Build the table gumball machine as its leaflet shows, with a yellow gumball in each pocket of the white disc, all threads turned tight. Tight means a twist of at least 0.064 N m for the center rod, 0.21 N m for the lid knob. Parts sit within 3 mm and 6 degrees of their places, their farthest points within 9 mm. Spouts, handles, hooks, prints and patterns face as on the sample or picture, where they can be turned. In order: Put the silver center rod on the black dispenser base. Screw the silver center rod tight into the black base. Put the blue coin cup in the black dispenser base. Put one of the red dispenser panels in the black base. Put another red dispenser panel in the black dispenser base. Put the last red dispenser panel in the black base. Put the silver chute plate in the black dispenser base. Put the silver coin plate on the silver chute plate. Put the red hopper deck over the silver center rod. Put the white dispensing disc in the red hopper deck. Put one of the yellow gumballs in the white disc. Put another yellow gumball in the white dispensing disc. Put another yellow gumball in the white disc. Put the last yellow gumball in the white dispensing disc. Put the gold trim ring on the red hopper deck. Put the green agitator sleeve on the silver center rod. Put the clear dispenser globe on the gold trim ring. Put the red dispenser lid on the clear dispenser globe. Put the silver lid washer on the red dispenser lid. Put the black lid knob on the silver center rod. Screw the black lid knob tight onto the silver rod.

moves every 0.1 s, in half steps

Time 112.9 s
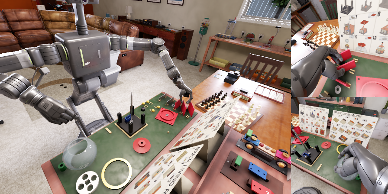C537 R428610357535584543578499438014t515526624i515568626m506543574r490541566l479539559e317574373 L579646436501596473400500500022t515472624i524435625m506436625r490459565l478461559e528576521

L499528503t500497500i500504500m500505500
L499518503t500497500i500504500m500505500
L500508500t500497500i500504500m500505500
Lt500497500i500504500m500505500
Lt500496500i500504500m500505500
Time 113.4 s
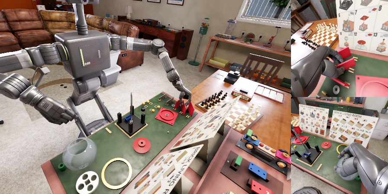C537 R428610357535584543578499438014t515526624i515568626m506543574r490541566l479539559e317574373 L579650436501596473400500500010t515467624i524441625m506444626r490459565l478461559e528579520

L499498503t500496500i500504500m500505500
Lt500496500i500504500m500505499
Lt500496500i500505500
Lt500501500i500505500m500500499
Lt500499500i500501500m500501500
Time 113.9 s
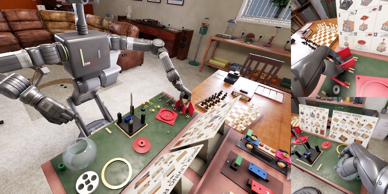C537 R428610357535584543578499438014t515526624i515568626m506543574r490541566l479539559e317574373 L579650436501596473400500500003t515465625i524447626m506447625r490459565l478461559e528579520

Lt501491497i499502498m500504498r500500499l501500499
L500496500t501483494i498504497m499508496r500500497l501500497
L500492500t502481493i498507497m499509495
L500484500i498508497r500500497l501500497
L498476501t501484494r500500497
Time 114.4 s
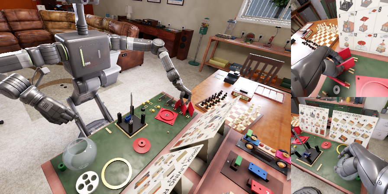C537 R429610357535584543578499438014t515526624i515568626m506543574r490541566l479539559e317574373 L579648436501596473400500499000t515462624i523446625m506448625r490459562l479461556e528578520

L495470498500502500500l501499498
L489464489501504502500r500499497l500500498e501480497
L479460476499508503500e501476491
L468456461500512504500r500499497l500500498
L453458450500518504500
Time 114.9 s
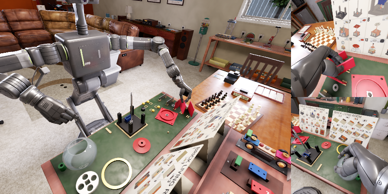C537 R429610357535584543578499438014t515526624i515568626m506543574r490541566l479539559e317574374 L576641431498596473400499504000t515462624i523446625m506448625r490459558l479461553e528574519

L438460441500522506500
L424462439501524508500r500499498l500499499
L415462438501526508500e498478468
L409466443501528508500e498478468
L404466447501528508500l500499499e496478471
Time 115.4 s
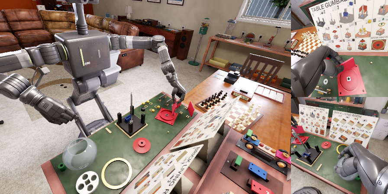C537 R428611357535584543578499438014t515526624i515568626m506543574r490541566l479539559e317574373 L555631415486596476404492527000t515462624i523446625m506448625r490458556l478459551e528569512

L401468451501528508500e496484471
L399464451499528509500e495482467
L399466451499528509500
L401466451501526508500
L402468452501526508500
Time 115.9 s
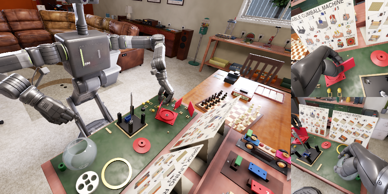C537 R428610357535584543578499438014t515526624i515568626m506543574r490541566l479539559e317574373 L530624403474595481413486548000t515462624i523446625m506448625r490457556l478459551e527566504

L401468451501526508500
L404472452499526509500e486484452
L409480454499526509500
L420488460500522506500
L434500467500518506500t500484494
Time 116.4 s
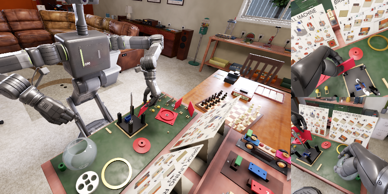C537 R428611357535584543578499437014t515526624i515568626m506543574r490541566l479539559e317575373 L508619391465593488426480564000t515462624i523446625m506448625r490457556l478459551e523564492

L452508475500514504500
L470514485499510503500
L484512494
L493512499
L496508502
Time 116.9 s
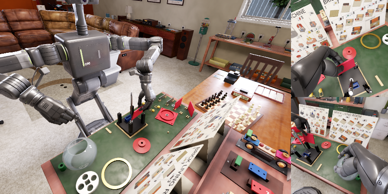C537 R428610357535584543578499438014t515526624i515568626m506543574r490541566l479539559e317575373 L502623388463592490430479569000t515462624i523446625m506448625r490457556l478459551e522566487

L499504503
hold
L502498504
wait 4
L502496504
hold
hold
hold
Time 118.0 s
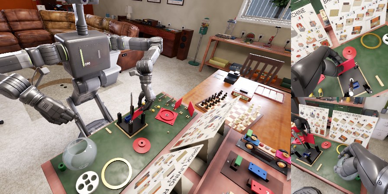C537 R428611357535584543578499438014t515526624i515568626m506543574r490541566l479539559e317575373 L502623388463592490430479569000t515462624i523446625m506448625r490457556l478459551e522566487

L501498502496508502500
L501500502494514502500
L503510501
L501518502
L501516502
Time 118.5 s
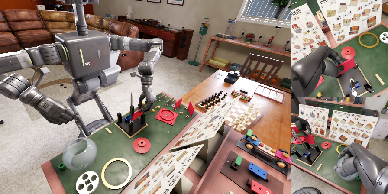C537 R428611357535584543578499438014t515526624i515568626m506543574r490541566l479539559e317575373 L502626388462592490435480573000t515462624i523446625m506448625r490457556l478459551e522569488

L499508503
L498500501503502497500
L496500500506502493500t499484494i499507497m500509495
L497500499e492488482
L501502497503502497500
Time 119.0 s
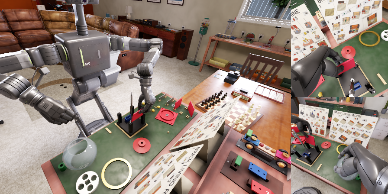C537 R428611357535584543578499438014t515526624i515568626m506543574r490541566l479539559e317575373 L502627387464593493435480573000t515462624i523447625m507448625r490457556l478459551e522568486

L504502498499500498500
L501502502497500497500
L493504509489500489500
L489502515484500483500
L488498514486500487500
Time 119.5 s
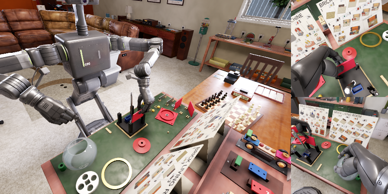C537 R428611357535584543578499438014t515526624i515568626m506543574r490541566l479539559e317575373 L501628388472595487434491574000t515462624i523446625m508448625r490457556l478459551e522568487

hold
hold
hold
hold
hold
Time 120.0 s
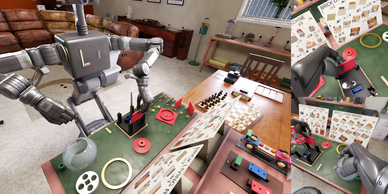C537 R428611357535584543578499438014t515526624i515568626m506543574r490541566l479539559e317575373 L501628388473595486434493575000t515462624i523446625m508448625r490457556l478459551e523568488

L498500505499500498500
L497506508496500495500
L494516511492500490500t500484494i499506498m498510495
L492524512489498489500
L491538510490498491500
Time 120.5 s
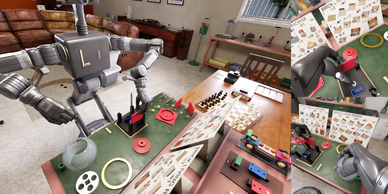C537 R428611357535584543578499438014t515526624i515568626m506543574r490541566l479539559e317575373 L500631389478596481433499574000t515462624i524446625m507448625r490457556l478459551e523570490

L494546507493500494500e499526498
R501498502 L498552505497500497500e498528494
L499550503e497526493
L499546503
L501528502
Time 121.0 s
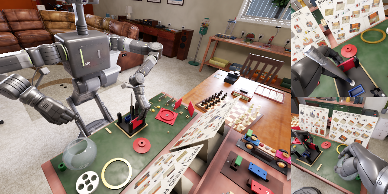C537 R428611357535584543578499438014t515526624i515568626m506543574r490541566l479539559e317575373 L499644389481596478433503574000t515462624i524446625m507448625r490457556l478459551e523577489

L502516504
L500508504
hold
hold
L501498502t500488496i499505498m498508496
L501496502t500496499i500502500m499503499
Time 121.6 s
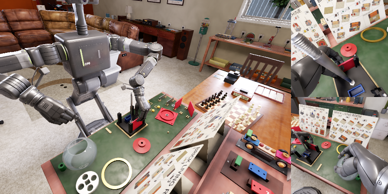C537 R428611357535584543578499438014t515526624i515568626m506543574r490541566l479539559e317574373 L499645390481596478433503574000t515462624i524446625m507448625r490457556l478459551e523579489

Lt500501500i500499500m501500500
Lt500501500i500499500m501499500
L502494504t500501500i500498500m501498500
L502492506t500502500i500497500m500497500
L505486507t500505500i500494500m500493500r500501502l500501501
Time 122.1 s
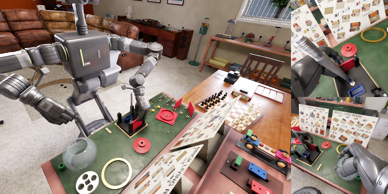C537 R428611357535584543578499438014t515526624i515568626m506543574r490541566l479539559e317574373 L499645390481596478433503574005t515465624i524444625m508446626r490457556l478459551e523578489

L507482510t500511500i500489500m499486500r500503503l500501503
L516474517i500489500r500501506l501502506
L529468527t500506500m499492500r500501504
L548464541500498500500
L559466551r500500502l500500502e516470558
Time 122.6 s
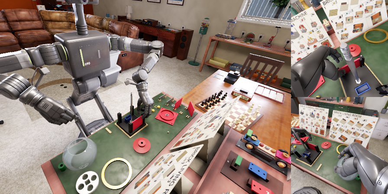C537 R428611357535584543578499438014t515526624i515568626m506543574r490541566l479539559e317574373 L505639395481596478433503574029t515475624i524431625m507431625r490460562l479461556e525575496

L574472562502498499500r500500502e516472574
L583480569502498499500r500500502l500500502e513478583
L590486575r500500502e509484589
L592494579501498502500r500500502l501500502
L594498578501496502500r500500502
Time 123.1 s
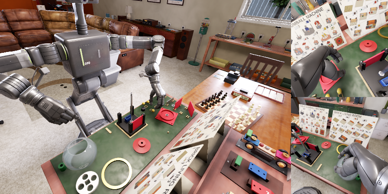C537 R428610357535584543578499438014t515526624i515568626m506543574r490541566l479539559e317574373 L522635409481596479432503573030t515476624i524431625m506431625r490460564l478461559e528570516

L595504577
L595506575502498499500
L594506573503498501500e493498561
L593504571e493500551
L598504572500498500500e493500544
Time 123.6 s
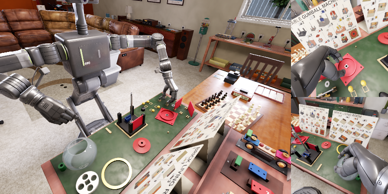C537 R428611357535584543578499437014t515526624i515568626m506543574r490541566l479539559e317574373 L547636429481596480430501571030t515476624i524431625m506431625r490460566l479461560e527570532

L596506568502496499500
L593510565
L580516555
L567518546
L548520532500498500500
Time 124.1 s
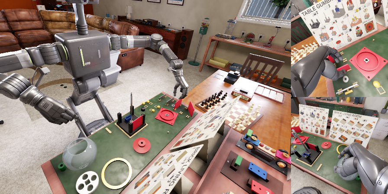C537 R429610357535584542578499437014t515526624i515568626m506543574r490541566l479539559e317574373 L568639444481596480428500570030t515476624i524431625m506431625r490460566l479461560e525573538

L533520523
L518516512
L507512506
hold
hold
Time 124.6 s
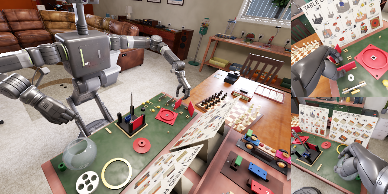C537 R429610357535584542578499438014t515526624i515568626m506543574r490541566l479539559e317574373 L573643447481596480428500569030t515476624i524431625m506431625r490460566l479461560e526576538

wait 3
L499500498
hold
hold
L498498501
hold
hold
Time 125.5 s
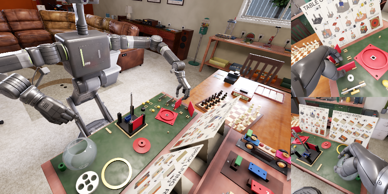C537 R429610357535584543578499438014t515526624i515568626m506543574r490541566l479539559e317574373 L573643447481596480428500569030t515476624i524431625m506431625r490460566l479461560e526576538

L500504500t500495500i499505500m500505500
L500512500
L500522500500502500500t500495500i500505500m500506500
L501528502t500496500i500505500m500506500
L500526500t500496500i500505500m500506500
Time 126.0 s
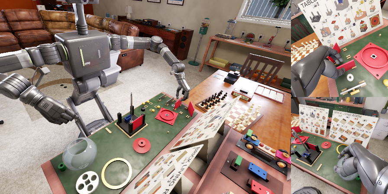C537 R429610357535584543578499438014t515526624i515568626m506543574r490541566l479539559e317574373 L573647447481596480428500570017t515470624i524437625m506438626r490460566l479461560e526577537

L498520501t500496500i500505500m500506500
Lt500496500i500505500m500506500
Lt500496500i500505500m500506500
Lt499496500i500505500m500506500
Lt499496500i500505500
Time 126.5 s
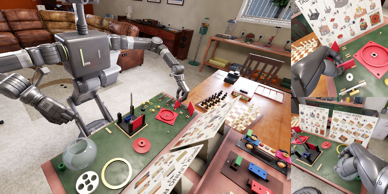C537 R429610357535584543578499438014t515526624i515568626m506543574r490541566l479539559e317574373 L573650447481596480428500570004t515465625i524445626m507447626r490460566l479461560e526579536

Lt500497499i500501499m500503498
L501500502t501490496i499503498m499505496r500500498l500500498
Lt502483493i498506497m499508495r500500497l500500497
Lt502482493i498507497m499509495
Li498508497r500500497l501500497
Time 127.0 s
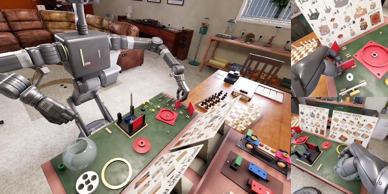C537 R429610357535584543578499438014t515526624i515568626m506543574r490541566l479539559e317574373 L573650447481596480428500570000t515462624i523447625m507447625r490460563l479461557e526579536

L498496501t502484494m499510495r500500497
L498492501l501499498
L498484501i499507497r500500497l500500498e499484503
L498476501e501484502
L495468498500502500500r500499497l500500498
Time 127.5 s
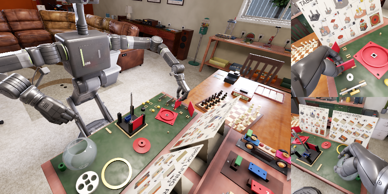C537 R429610357535584543578499438014t515526624i515568626m506543574r490541566l479539559e317574373 L573648447481596480428500570000t515463624i523447625m507448625r491460559l479461554e526577537

L490466496500506500500
L481462491498512501500
L470464486498520501500r499499499l500499499
L458466478496526502500
L447470472496532502500
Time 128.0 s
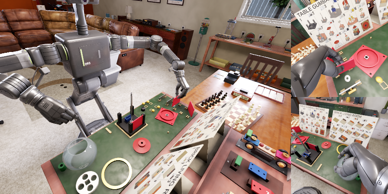C537 R429610357535584543578499438014t515526624i515568626m506543574r490541566l479539559e317575373 L567640444478596481437501578000t516463624i524447625m507448625r490459557l479460552e526575538

L441474468494538502500r500499499l500499499
L438476466494540500500
L436476466494540502500
L436476466494540502500e503502481
L436476466494540502500e506500474
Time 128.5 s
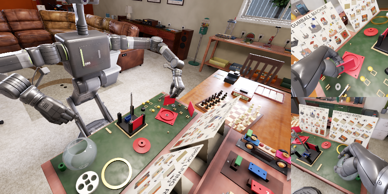C537 R429610357535584543578499438014t515526624i515568626m506543574r490541566l479539559e317574373 L554635436472595485463504593000t516463624i524447625m507448625r490458556l478459551e526577535

L435476464494542502500
L436476466494540502500
L438474466494540502500
L437478468494540502500
L436476466494540502500
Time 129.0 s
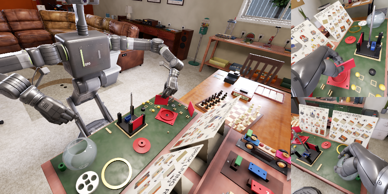C537 R429610357535584543578499438014t515526624i515568626m506543574r490541566l479539559e317575373 L536629427467594492500508600000t516463624i524447625m507448625r490458556l478459551e528578527

L435476464494540502500e502500454
L435476464494540502500e502498447
L436476466494540500500e500502448
L434478467494542502500e497504447
L436476466494540502500e497500436
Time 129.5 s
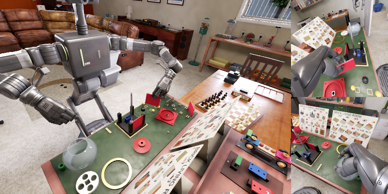C537 R429611357535584543578499438014t515526624i515568626m506543574r490541566l479539559e317574373 L520623419464593500533513593000t516463624i524447625m507448625r490458556l478459551e528579515

L436476466494540502500
L437476468494540502500
L439482469494538502500
L447488472496534502500
L457498479496526500500
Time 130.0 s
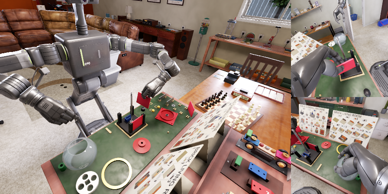C537 R428611357535584543578499438014t515526624i515568626m506543574r490541566l479539559e317574373 L506619410464593508561518577000t516463624i524447625m507448625r490458556l478459551e526580499

L466508486497520499500
L479512491498514501500
L488514497
L496512500
L499508503e500498500
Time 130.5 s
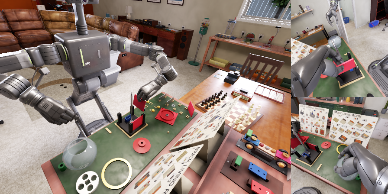C537 R428611357535584543578499438014t515526624i515568626m506543574r490541566l479539559e317574373 L500622408464593510569519570000t516463624i524447625m507448625r490458556l478459551e524582493

hold
hold
R499498503
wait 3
L502498504
L502498506
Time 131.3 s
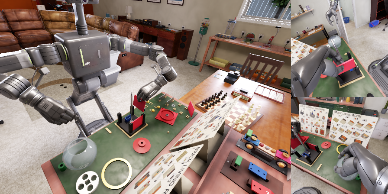C537 R428611357535584543578499438014t515526624i515568626m506543574r490541566l479539559e317574373 L501623408464593510569519570000t516463624i524447625m507448625r490458556l478459551e524581493

hold
hold
hold
L500498504493504505500
L500500504488506512500
L502510506489504511500t501483494i498506498r500499500
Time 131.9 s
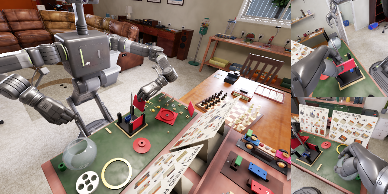C537 R428611356535584543578499437014t515526624i515568626m506543574r490541566l479539559e317574373 L501623408461592508570524568000t516463624i524447625m507448625r490458556l478459551e524583494

L502518504
L501516502
L499508503497500499500
L497502503496500495500
L497502508495498493500
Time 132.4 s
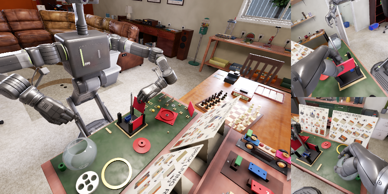C537 R428611357535584543578499438014t515526624i515568626m506543574r490541566l479539559e317574373 L501626408460592505570527567000t516462624i523446625m507448625r490457556l478459551e524586495

L499502507496498495500
L501500508497498497500
L502500506499500498500
L502500504503500497500
L495502498511500489500
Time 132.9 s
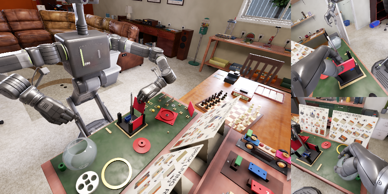C537 R428611357535584543578499438014t515526624i515568626m506543574r490541566l479539559e317574373 L501627409464593504570524567000t516462624i523447625m507448625r490457556l478459551e525586497

L490502491515500483500
L490500491512500486500
hold
hold
L502498504500500500500
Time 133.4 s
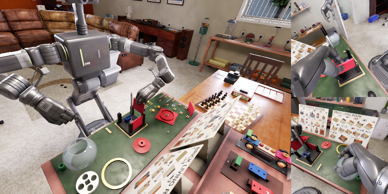C537 R428611356535584543578499437014t515526624i515568626m506543574r490541566l479539559e317574373 L499628408471595510571515569000t516462624i523447625m507448625r490457556l478459551e524583493

hold
L498500501502500499500
L496502500505500496500e498488490
L495508498508502494500e495488483
L493518494511502491500e492490475
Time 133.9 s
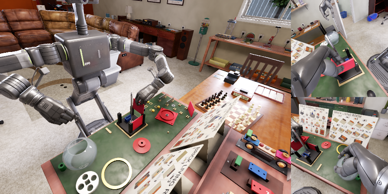C537 R428611357535584543578499438014t515526624i515568626m506543574r490541566l479539559e317574373 L499629407473595514572510569000t516462624i523447625m507448625r490457556l478459551e523582491

L493532494512502493500e489502474
L495544498508500494500e491512480
L496550502505500496500e493520488
L499552503e494524492
L499544503e495522493
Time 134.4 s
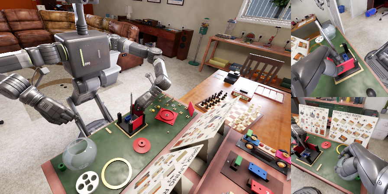C537 R428611357535584543578499438014t515526624i515568626m506543574r490541566l479539559e317574373 L498641406477595520573503569000t516462624i523447625m507448625r490457556l478459551e521585487

L499536503e496520495
L499522503e497512497
L501512502
L501504502
hold
hold
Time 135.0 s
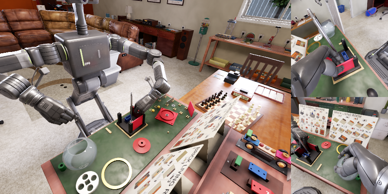C537 R428611357535584543578499438014t515526624i515568626m506543574r490541566l479539559e317574373 L498645406477595520573503569000t516462624i523447625m507448625r490457556l478459551e521588486

Lt500492497i500503499m499505498
L501498502t500501500i500501500m500501500
Li500499500m500499500
Lt500501500i499498500m500498500
L501494502t500501500i500497500m500497500
L503490501t500502500i500497500m500497500
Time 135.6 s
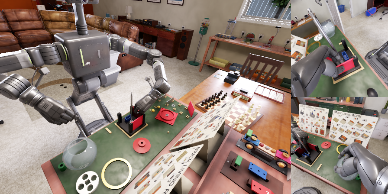C537 R428611357535584543578499438014t515526624i515568626m506543574r490541566l479539559e317574373 L498645406477595520573503569005t516465624i523444625m507445626r490457556l478459551e521588486

L504484500t500508500i500491500m500489500r500502503l500500502
L507482501500498500500t500512500i500488500m500486500r500503504l500501503
L510476504500494500500t499508500r500502506l501502506
L519472509500488500500
L529470516500480500500l500500503
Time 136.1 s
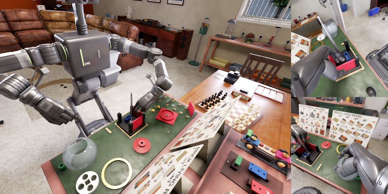C537 R428611357535584543578499438014t515526624i515568626m506543574r490541566l479539559e317574373 L501640406476595519569503573029t515475624i523432625m507431626r490460563l479461557e522585488

L535472522500472500500r500500502l500500502
L540474527500466500500r500500502l500500502
L544474531500462500500r500500502e521476565
L548478532500460500500r500500502e518476564
L550482531500458500500m499500500e515478565
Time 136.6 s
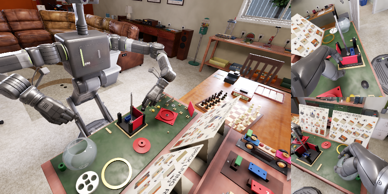C537 R428611357535584543578499438014t515526624i515568626m506543574r490541566l479539559e317574373 L511634413472595511544503590029t515475624i523431625m507430626r490460565l478461559e526581502

L551486528500458500500
L555490527500458500500
L557494522500458500500
L559498521502458499500
L558500519502458499500
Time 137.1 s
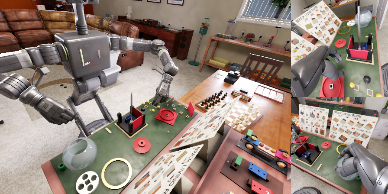C537 R428610357535584543578499438014t515526624i515568626m506543574r490541566l479539559e317574373 L525633418470595501509502600029t515475624i523431625m506430626r490460566l478460559e528578515

L557500517500460500500
L559502516500460500500e500484530
L559502516500458500500
L559500516502458499500
L557502517502458499500
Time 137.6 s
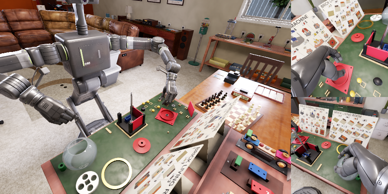C537 R428611357535584543578499438014t515526624i515568626m506543574r490541566l479539559e317574373 L538634421470595492478501597029t515475624i523431625m506430626r490460566l478460559e528574522

L557500517501458497500
L557502517499458498500
L557500517499458498500
L557502517500458500500e499476503
L556500515502458499500e499476498
